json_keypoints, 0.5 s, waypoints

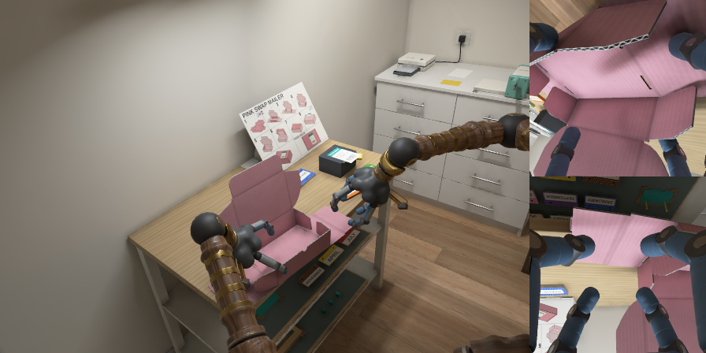R 689 -172 892, 51 14 -85, 48 77 42, 72, tips 0 -46 179, 46 0 179, 0 46 179, -46 0 179. L 798 151 865, 6 -56 -83, -8 82 -57, 145, tips 0 80 179, 90 1 179, 0 -85 179, -89 0 179. Base. Camera 172 698 1683, 60 -59 -54, -74 -67 -10
{"right": {"points": [627.2, -188.6, 993.2, 666.7, -207.7, 872.3, 710.8, -136.2, 910.8], "thumb": [0.0, -46.0, 178.7], "index": [45.9, -0.1, 179.0], "middle": [-0.2, 45.9, 179.0], "ring": [-45.7, 0.0, 178.6]}, "left": {"points": [790.8, 218.1, 964.2, 791.0, 218.5, 818.4, 804.8, 82.8, 911.9], "thumb": [0.0, 80.3, 178.7], "index": [90.1, 1.1, 178.6], "middle": [-0.3, -84.6, 179.0], "ring": [-88.6, 0.3, 178.7]}, "base": [0.0, 0.0, 0.000]}

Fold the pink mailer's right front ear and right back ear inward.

{"right": {"points": [555.7, -196.8, 953.3, 614.7, -226.0, 842.8, 665.8, -168.0, 893.5], "thumb": [0.0, -46.1, 178.7], "index": [45.7, 0.1, 178.4], "middle": [-0.2, 46.1, 178.9], "ring": [-45.6, 0.0, 178.5]}, "left": {"points": [791.1, 219.4, 961.1, 791.0, 221.0, 813.6, 805.8, 81.3, 911.6], "thumb": [0.0, 86.7, 178.6], "index": [88.0, 0.1, 178.5], "middle": [-0.3, -84.7, 179.1], "ring": [-86.3, -0.2, 178.9]}}
